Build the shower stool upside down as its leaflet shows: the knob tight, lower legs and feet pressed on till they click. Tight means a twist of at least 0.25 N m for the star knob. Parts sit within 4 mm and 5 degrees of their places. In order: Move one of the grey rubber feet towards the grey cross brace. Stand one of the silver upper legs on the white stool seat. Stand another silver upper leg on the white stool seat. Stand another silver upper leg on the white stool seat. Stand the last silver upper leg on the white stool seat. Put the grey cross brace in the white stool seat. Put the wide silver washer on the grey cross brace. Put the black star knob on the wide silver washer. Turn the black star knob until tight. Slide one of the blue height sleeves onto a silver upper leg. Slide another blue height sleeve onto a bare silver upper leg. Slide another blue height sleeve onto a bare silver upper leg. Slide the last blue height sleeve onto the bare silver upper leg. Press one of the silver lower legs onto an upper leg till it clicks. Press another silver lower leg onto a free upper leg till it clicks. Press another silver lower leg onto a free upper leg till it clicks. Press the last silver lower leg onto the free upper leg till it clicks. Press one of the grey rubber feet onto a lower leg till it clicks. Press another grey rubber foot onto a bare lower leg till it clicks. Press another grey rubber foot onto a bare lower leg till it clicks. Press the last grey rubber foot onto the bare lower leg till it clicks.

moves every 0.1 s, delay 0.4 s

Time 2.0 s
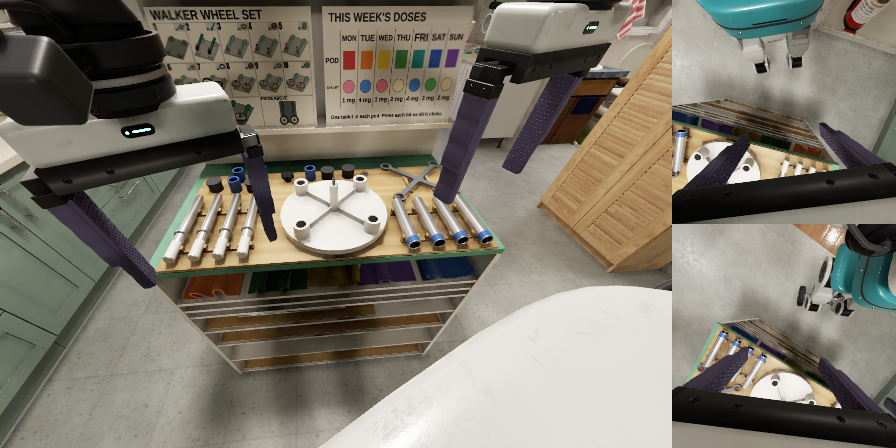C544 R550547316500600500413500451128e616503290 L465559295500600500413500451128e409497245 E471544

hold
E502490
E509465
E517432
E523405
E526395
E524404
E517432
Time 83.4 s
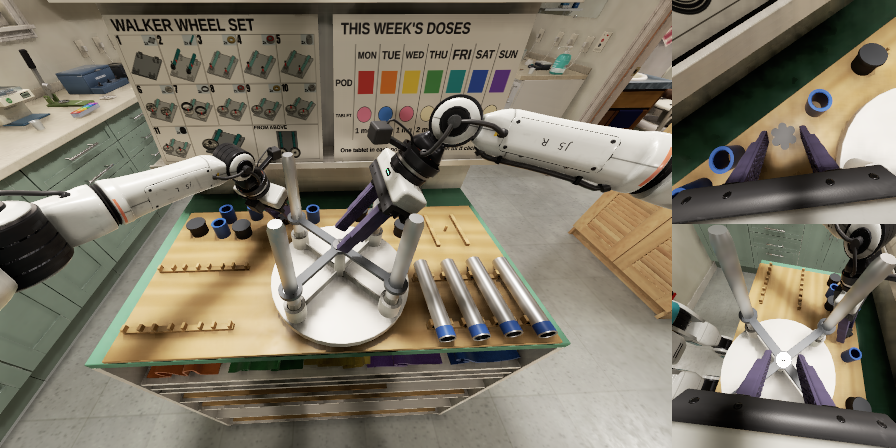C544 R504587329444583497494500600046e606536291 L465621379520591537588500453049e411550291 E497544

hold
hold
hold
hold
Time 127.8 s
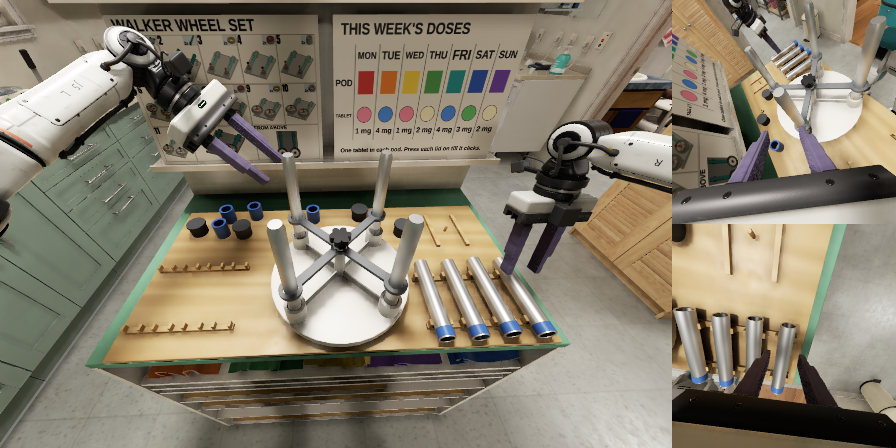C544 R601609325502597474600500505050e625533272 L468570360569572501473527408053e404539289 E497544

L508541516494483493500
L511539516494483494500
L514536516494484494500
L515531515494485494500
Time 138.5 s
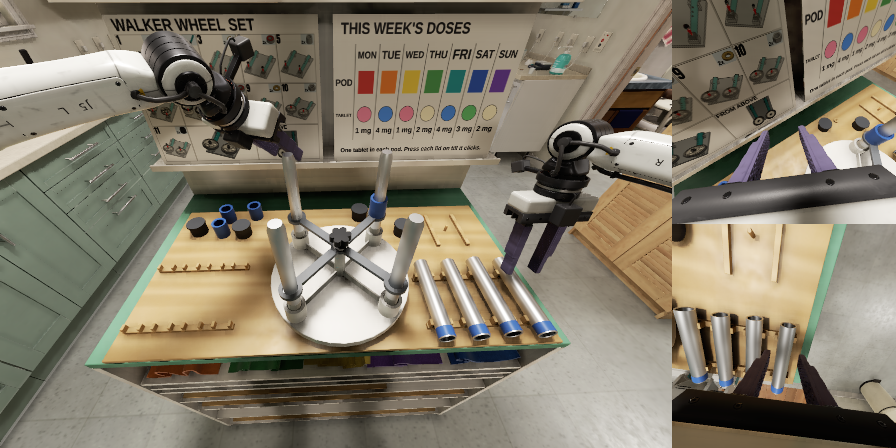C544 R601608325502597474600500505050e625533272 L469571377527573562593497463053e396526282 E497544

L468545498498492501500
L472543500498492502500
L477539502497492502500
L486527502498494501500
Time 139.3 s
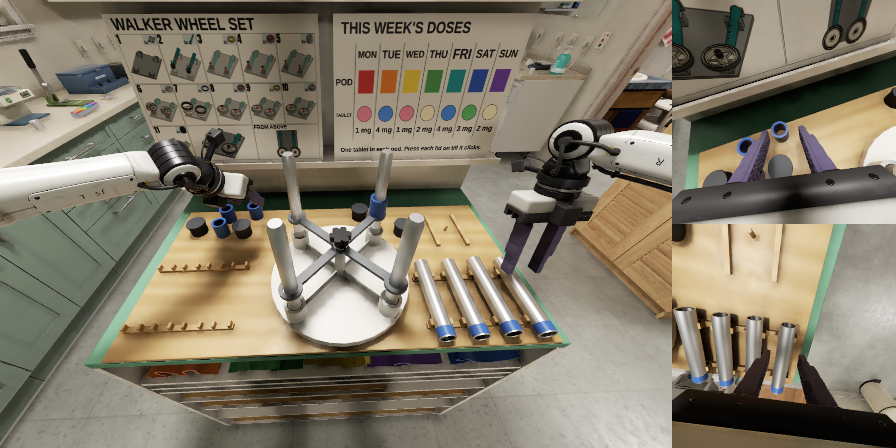C544 R601608325502597474600500505050e625533272 L442605378509578562599500485053e390537278 E497544

hold
hold
L501502503
L501507506
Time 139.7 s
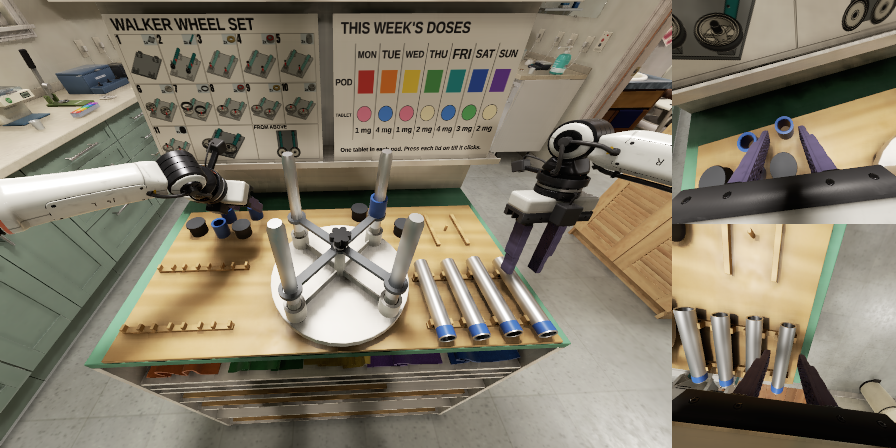C544 R601608325502597474600500505050e625533272 L440609378507579561599500489053e391539279 E497544

L502514510
L502518514
L502518514
L502514512501500500460
L501509507501500500460
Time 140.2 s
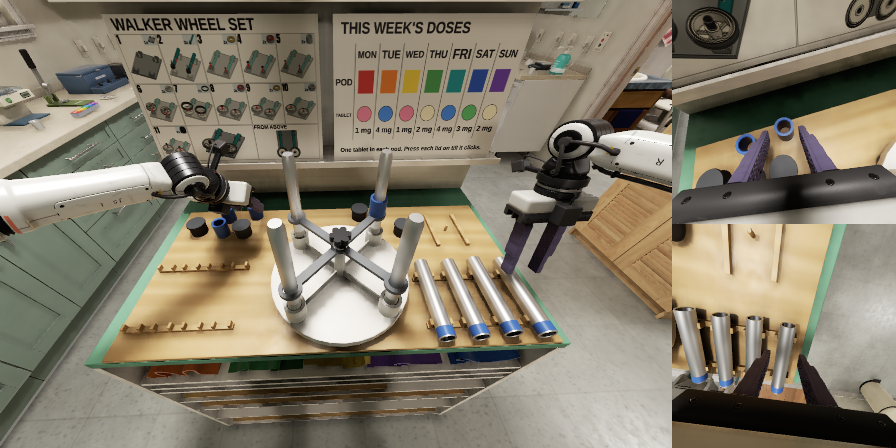C544 R601608325502597474600500505050e625533272 L441612381507579561599500489053e393541281 E497544

L500505504500500500460
L499502502500500500460
L500501500500500500490
L500501500500500500490
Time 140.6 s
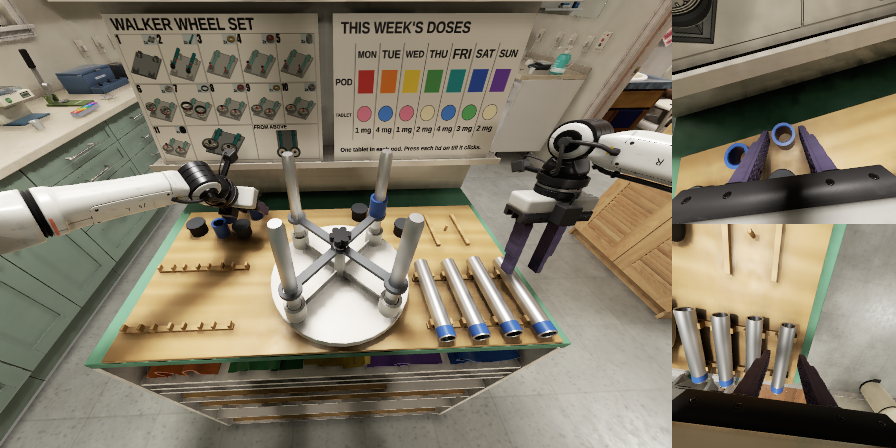C544 R601608325502597474600500505050e625533272 L442618386507579561599500489052e398545284 E497544

L500501500500500500490
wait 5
L500499500
L501494499
L503480498500502500500
L506467495500504500500e492481495
L511458491500506500500e491477495
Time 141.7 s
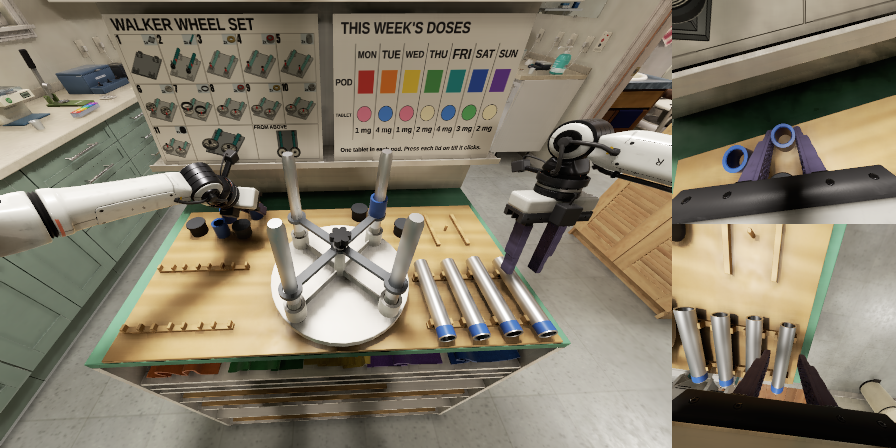C544 R601608325502597474600500505050e625533272 L442619387507579562599500488037e398545284 E497544

L515454487500508500500e491477493
L517452485499509500500
L518453483499510500500
L519453483500510499500
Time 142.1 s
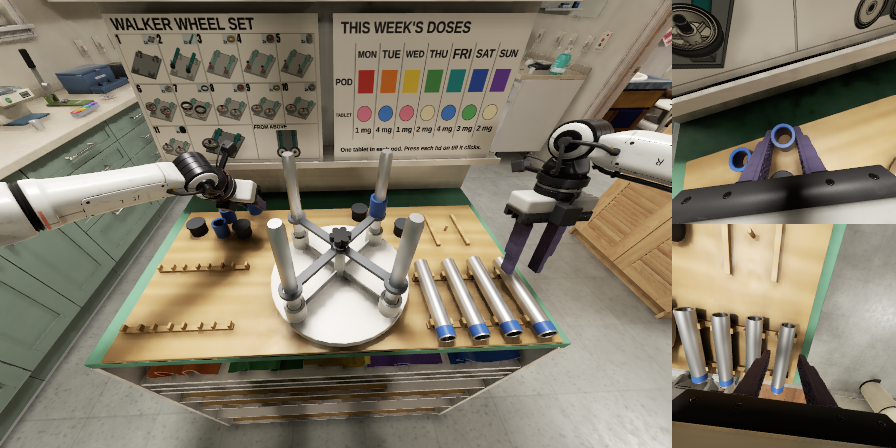C544 R601608325502597474600500505050e625533272 L444609385509578561599500484037e395538282 E497544

L518453483500510499500
L518453482499511500500
L519454482499512500500
L520455481500512500500
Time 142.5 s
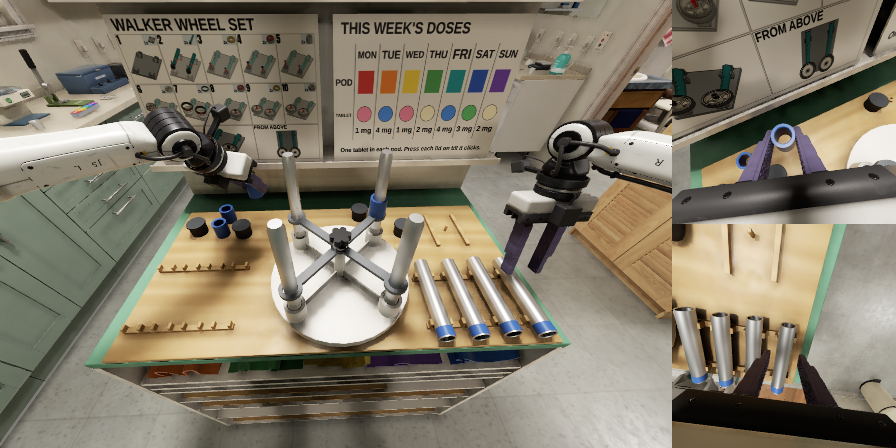C544 R601608325502597474600500505050e625533272 L451588378518579559596500471037e391530279 E497544

L522456480500512500500e502482497
L525458479500513500500e505482499
L528462478500514500500
L530472477500514500500
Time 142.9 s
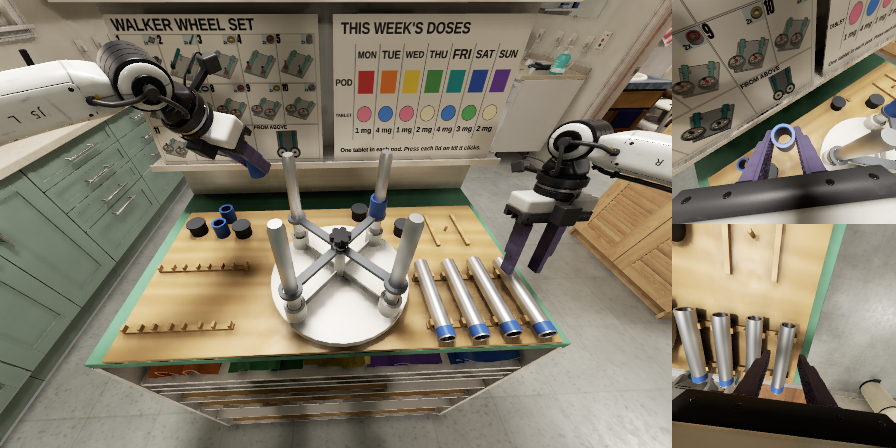C544 R601608325502597474600500505050e625533272 L459567370528579555589500455037e391523277 E497544

L530481478500513500500
L525492482500510500500
L518499487499506499500
L511503493499504499500
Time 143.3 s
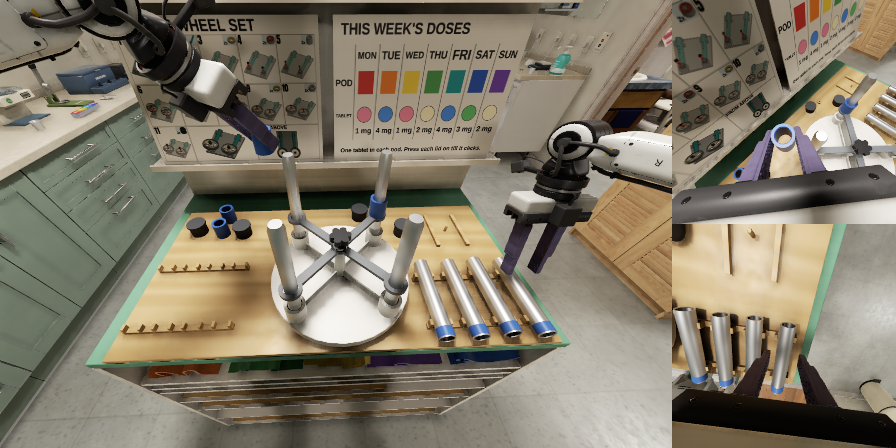C544 R601609325502597474600500505050e625533272 L469552361537579550580501440037e392517277 E497544

L505502497
hold
L500500500
hold
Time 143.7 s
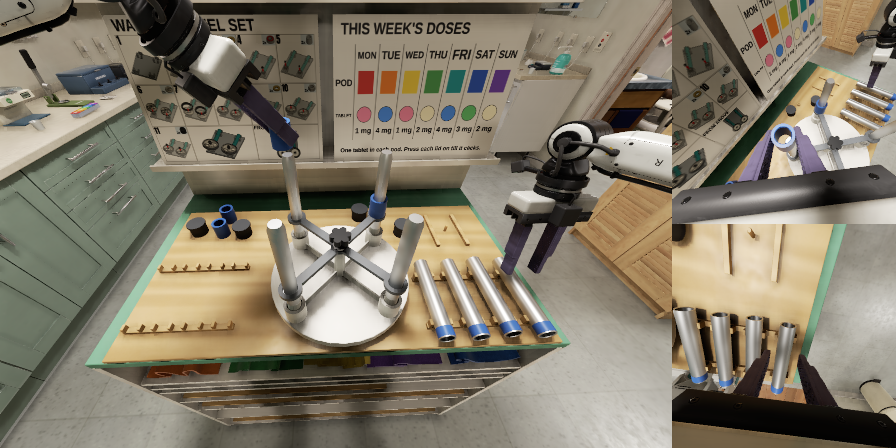C544 R601608325502597474600500505050e625533272 L480547353544579543570500428037e395516278 E497544

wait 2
L500502500
L500504500
L499507500
L499509500
L500513500
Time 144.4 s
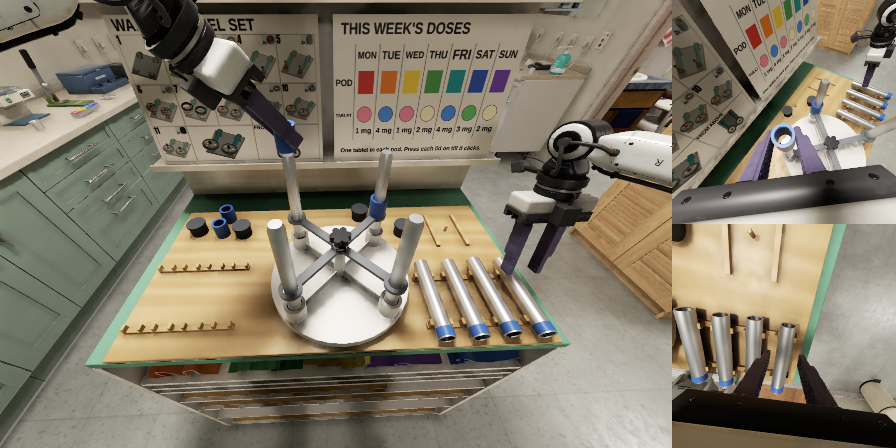C544 R601608325502597474600500505050e625533272 L481547353545579543569500428037e395516278 E497544

L500517500500500501500
L500524500
L500530500
L499533500e495511499
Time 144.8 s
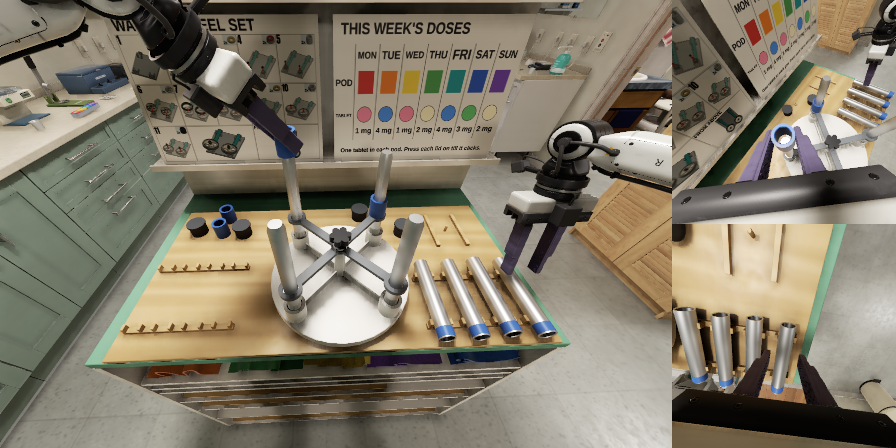C544 R601608325502597474600500505050e625533272 L481551353545579543569500428037e394518278 E497544

L499534500
L500534500
L500534500
L500533500
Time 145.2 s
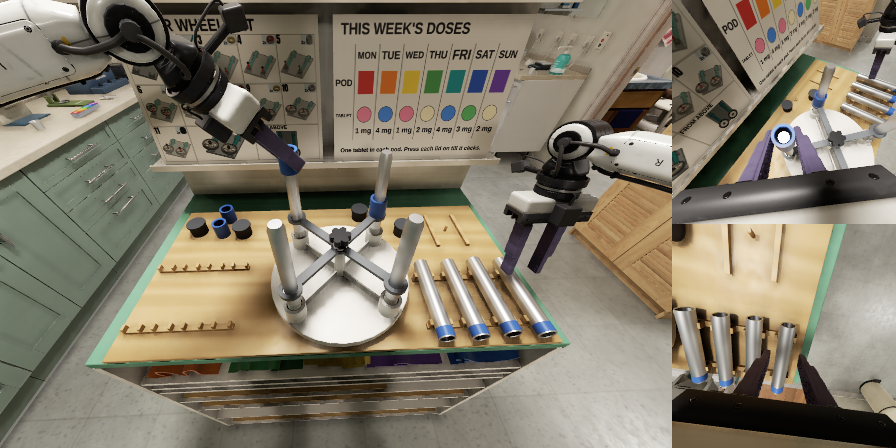C544 R601608325502597474600500505050e625533272 L481562353544579543569500428037e392523278 E497544

L500532500
L500525500
L500518500
L500511500
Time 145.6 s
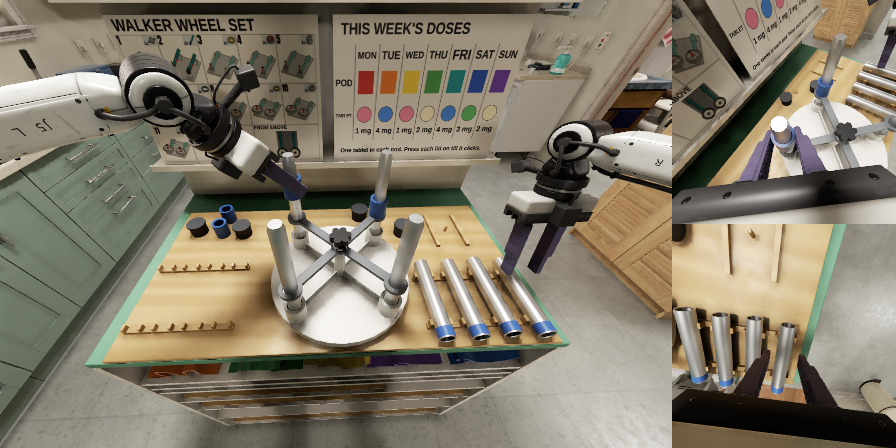C544 R601608325502597474600500505050e625533272 L481576353544579543569500428037e391527279 E497544

L500506500
hold
hold
hold
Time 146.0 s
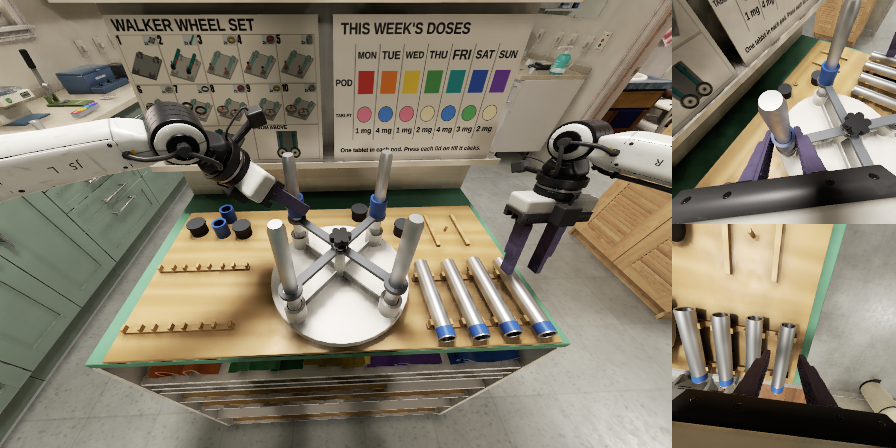C544 R601608325502597474600500505050e625533272 L481588353544579543569500428037e391533279 E497544

L500499500500500500516
hold
hold
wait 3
L499499499
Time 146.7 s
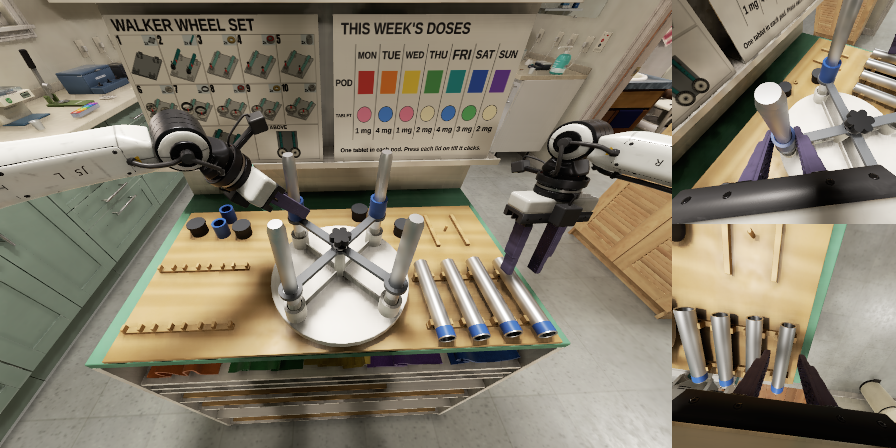C544 R601608325502597474600500505050e625533272 L481588353544579542569500428037e391533279 E497544

L497496498
L493490494
L487481489500499500500e487490487
L478481489500497500500e484491483
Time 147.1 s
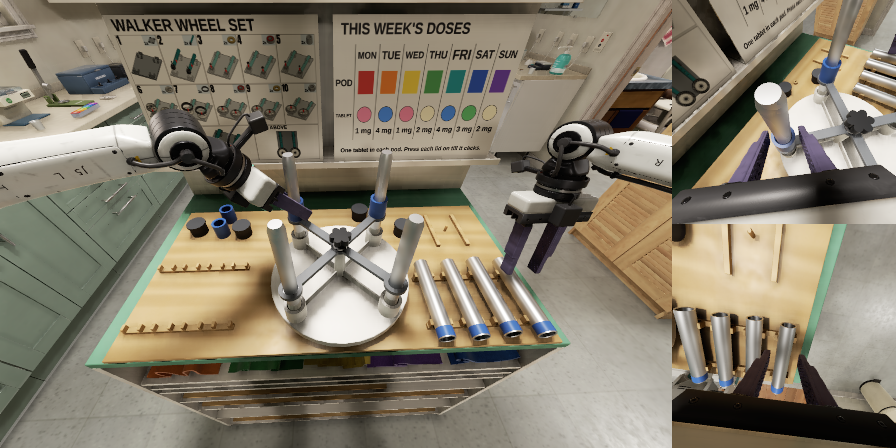C544 R601609325502597474600500505050e625533272 L481588352544579542569500428053e391533279 E497544

L469489493500494500500e481495479
L462502502500490500500
L457515512500487500500
L457525518499485500500
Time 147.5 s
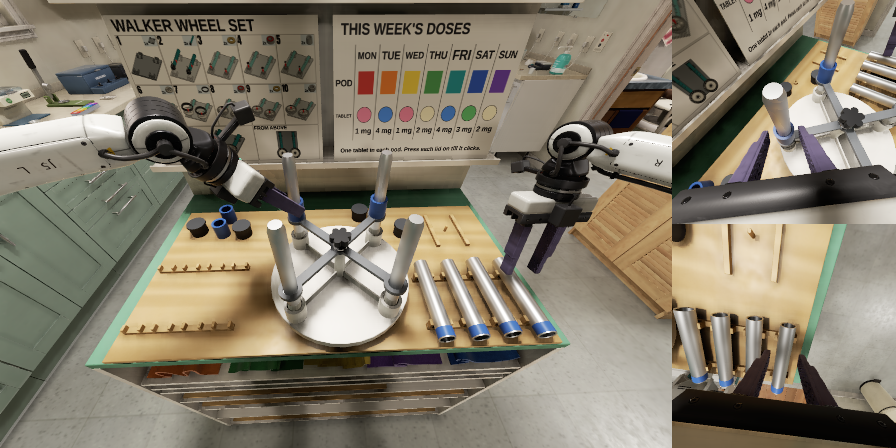C544 R601609325502597474600500505050e625533272 L475582349543579544571501429053e386530274 E497544

L457526523499484500500
L458526525500483500500
L457525527501483500500
L457524527501483500500e502505503
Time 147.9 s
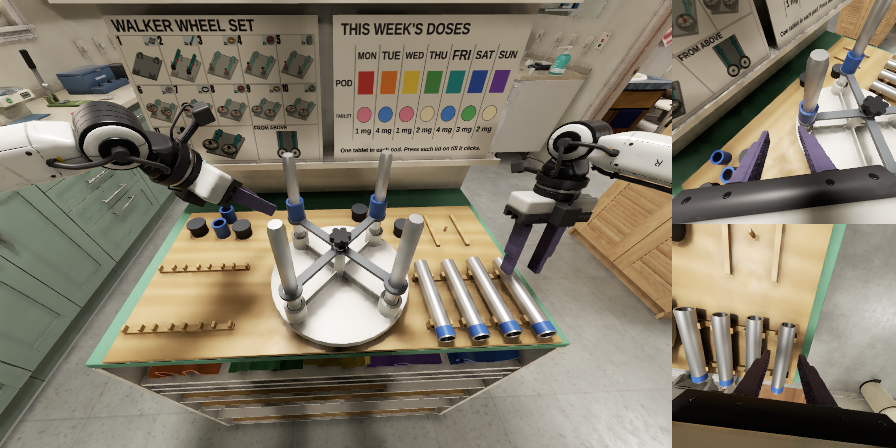C544 R601609325502597474600500505050e625533272 L457587353535579551582500443053e379533266 E497544

L457524526500484501500
L461523525500485501500
L465524522500486500500
L474519517501489500500
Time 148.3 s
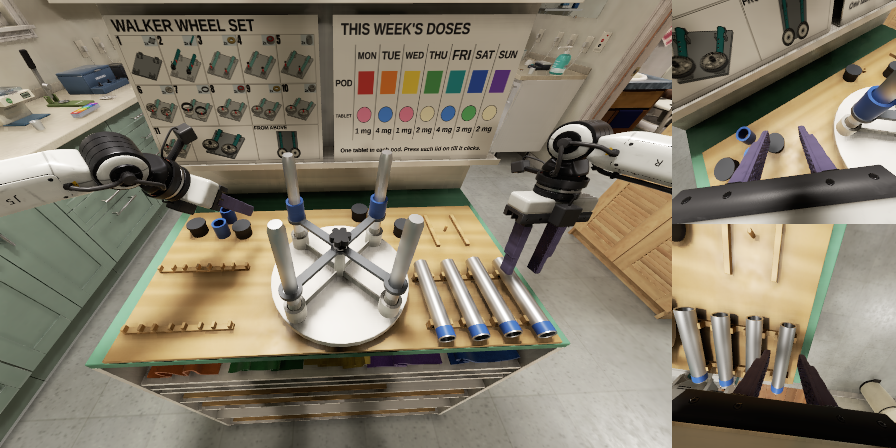C544 R601609325502597474600500505050e625533272 L440597363523579557593500463053e378536265 E497544

L485512511501493500500
L495506505
L499502502500499501500
L500500500
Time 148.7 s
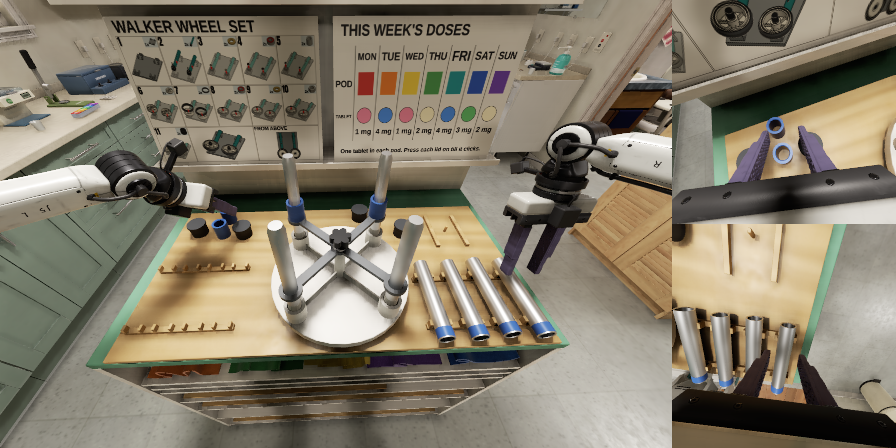C544 R601609325502597474600500505050e625533272 L423608374509579561599500486053e381540268 E497544

hold
hold
hold
Re501505498 L501503503
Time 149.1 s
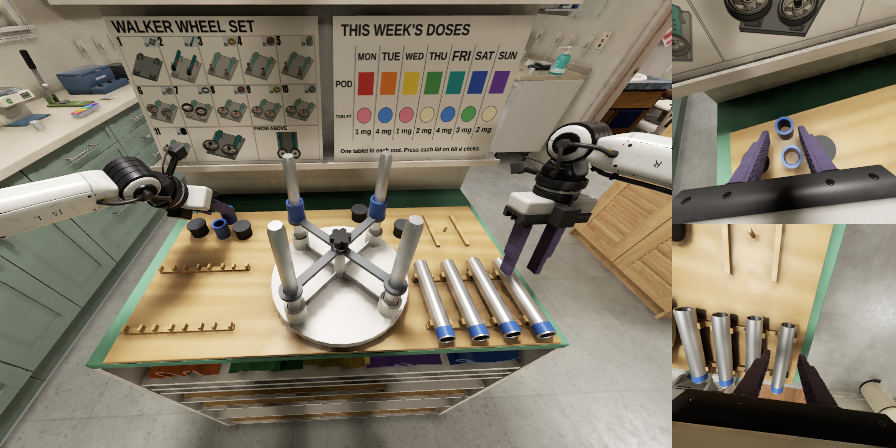C544 R601609325502597474600500505050e625533272 L421610375507579561599500489053e382541269 E497544

L501507506
L502513510500500499500
L502517514
L502519513
L502515511501500500460
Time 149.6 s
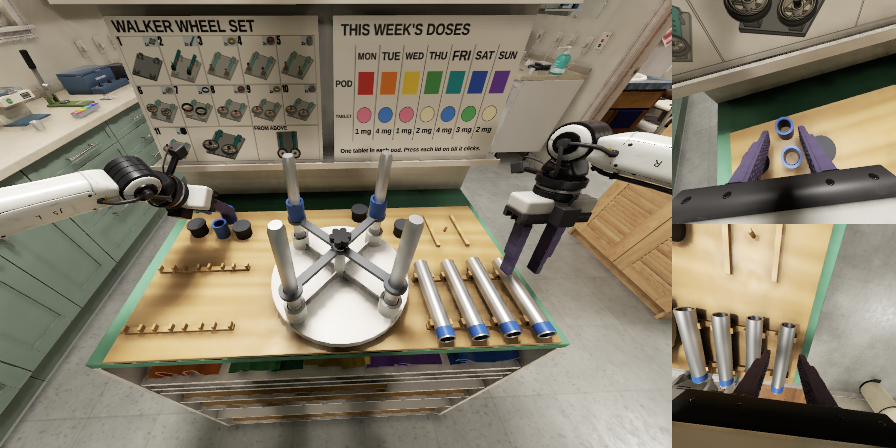C544 R601608325502597474600500505050e625533272 L421610376506579561599501489053e382541270 E497544

L501509507501500500460
L500504504500500500460
L500502502500500500460
L500502500500500500490
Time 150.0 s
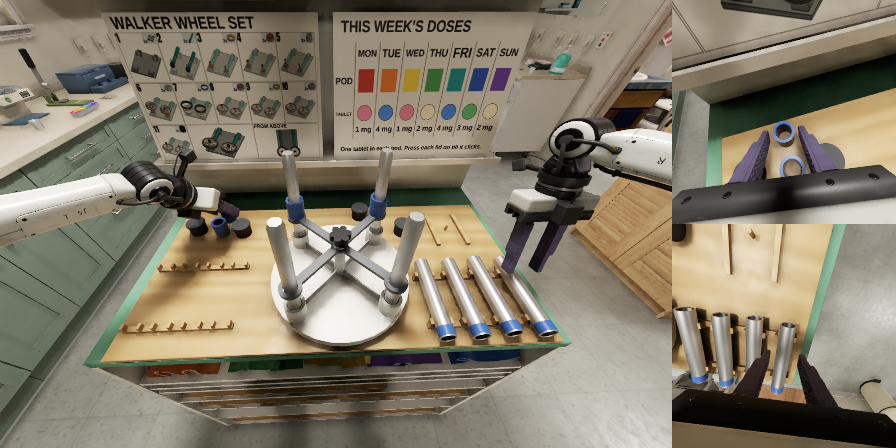C544 R601608325502597474600500505050e625533272 L422617381507579561599500489053e386545274 E497544

L500502500500500500490
L500502500500500500490
hold
hold
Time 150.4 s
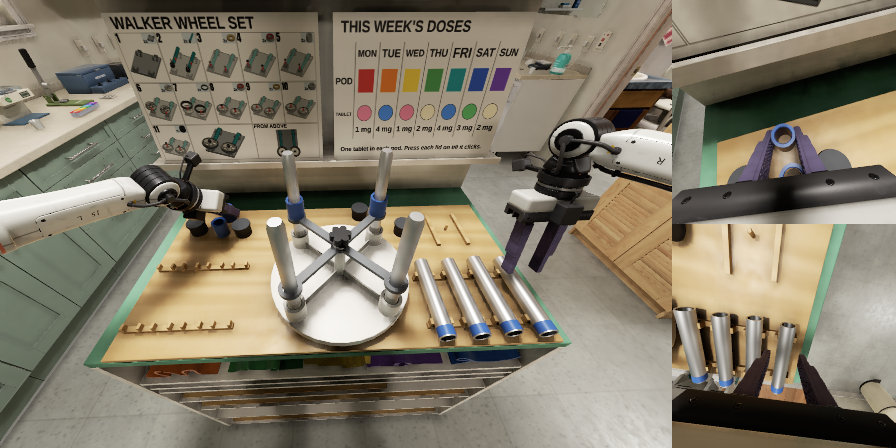C544 R601608325502597474600500505050e625533272 L422618383507578562599500489036e387546275 E497544

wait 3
L500499499
L501494499
L503481498500503500500
L506469495500506500500
L513461489500509500500
L520459483499511500500
L525460478499513500500
Re500501500 L528463474500514500500e491484489
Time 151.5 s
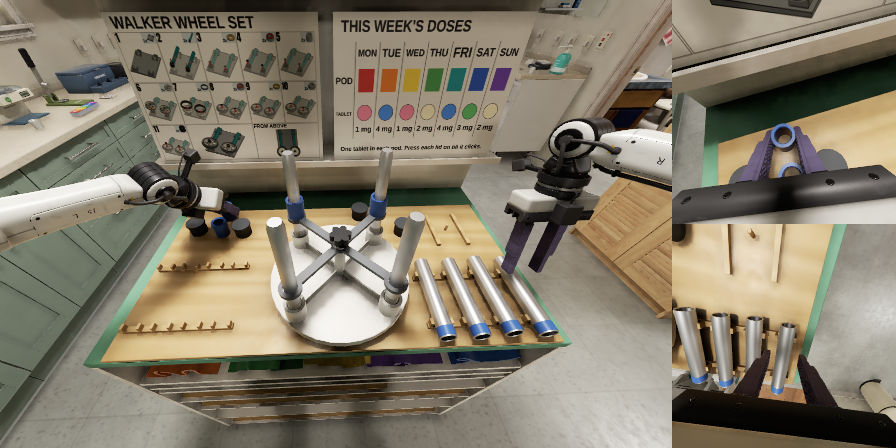C544 R601608325502597474600500505050e625533272 L423613382509578561599500486036e385543274 E497544

L529466471500515500500
L530468469499515500500
L530469467499516500500
L530470466500516500500
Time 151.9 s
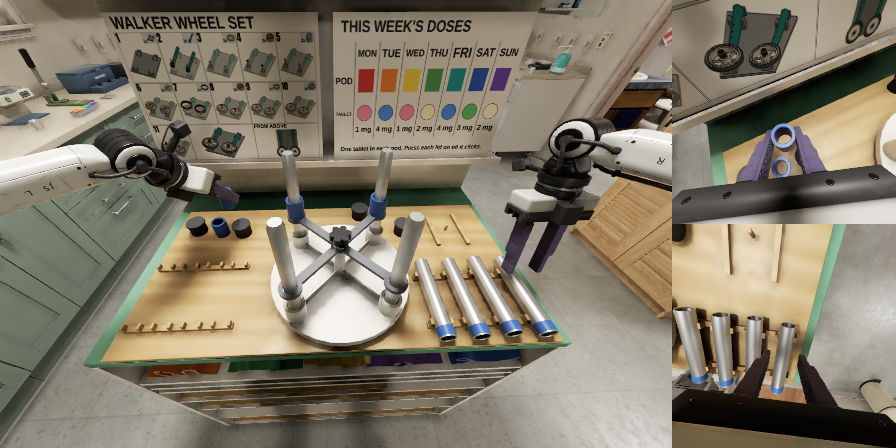C544 R601608325502597474600500505050e625533272 L433595374519578559595500469036e381536269 E497544

L529470465500516499500
L528470465499516499500
L527470464499517500500
L527471463499517500500e499489496
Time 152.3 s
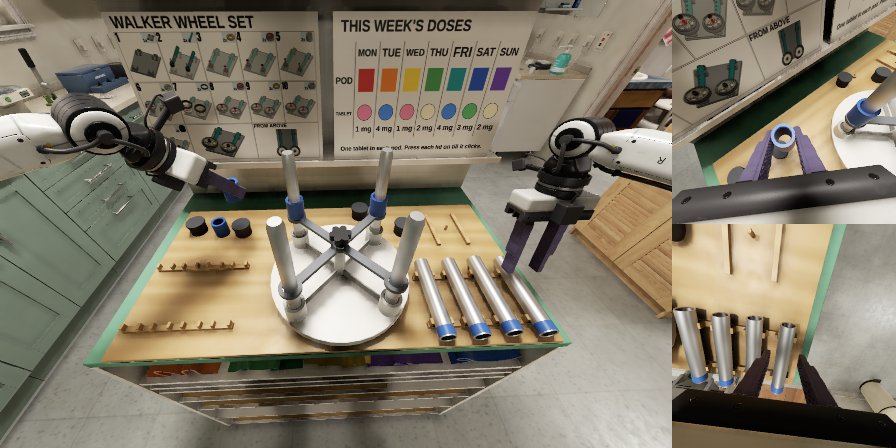C544 R601607325502597474600500505050e625533272 L445581360532578553585501448036e378532264 E497544

L527471462499517500500
L527470462500517500500
L527472462500516499500
L526473461499516499500
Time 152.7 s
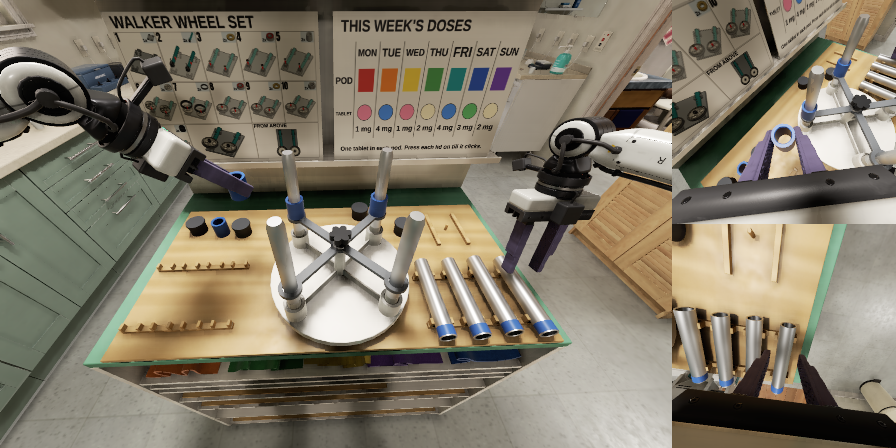C544 R601607325502597474600500505050e625533272 L458568345544578544570500429036e377528261 E497544

L526475460499516500500
L527478460500516500500
L525483464500514500500e506490505
L522488468499512500500e505490504
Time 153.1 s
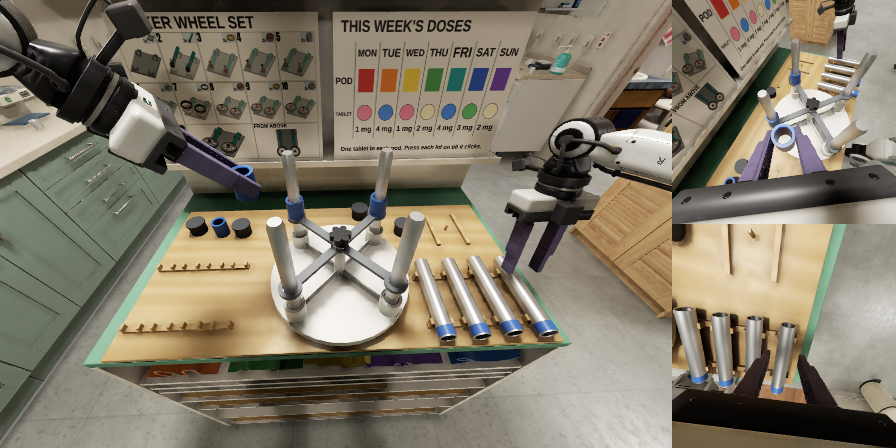C544 R601608325502597474600500505050e625533272 L469555328554578532551500414036e377524261 E497544

L517496476499508499500
L512501484500505499500
L506503492500503500500
L503502497
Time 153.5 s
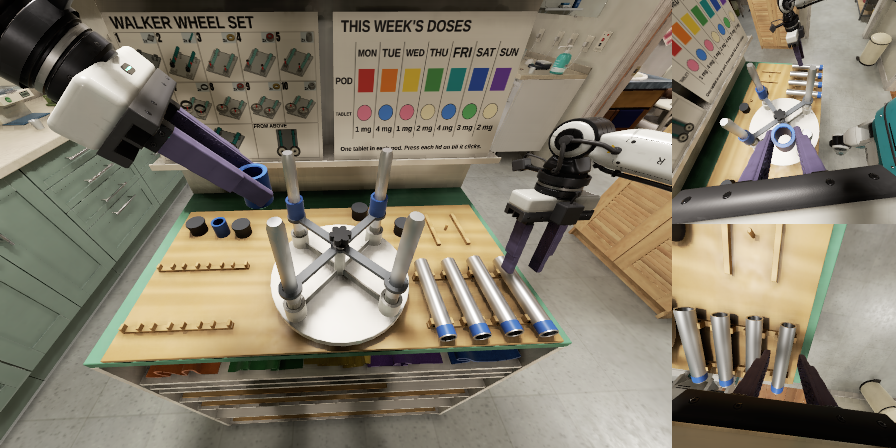C544 R601607325502597474600500505050e625533272 L480546311559579520531501405036e380520264 E497544

L501501499
hold
hold
hold
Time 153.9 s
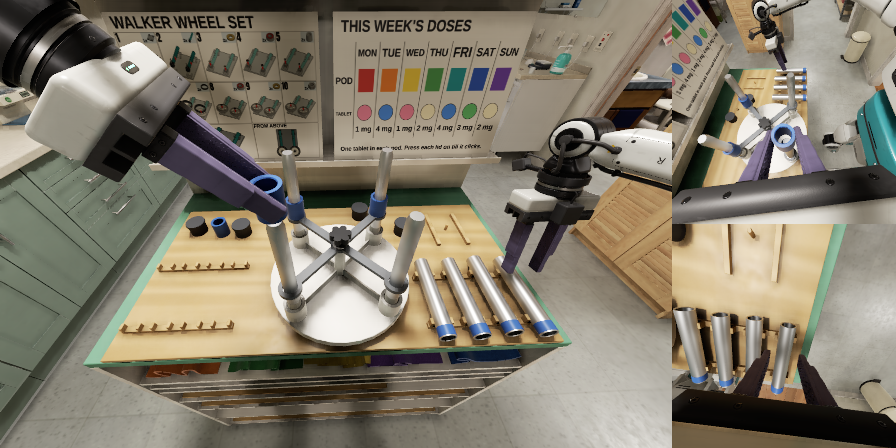C544 R601607325502597474600500505050e625533272 L485546305560578515524501403036e381520264 E497544

hold
L499502501
L499504501
L499507500
L499509500499501500500
L499513500
